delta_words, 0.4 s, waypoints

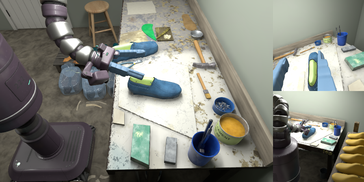R 2 512 527, 93 32 -18, -22 8 -97, 115. Camera 681, -2 76 65, 100 3 0

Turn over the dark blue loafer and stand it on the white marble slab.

done
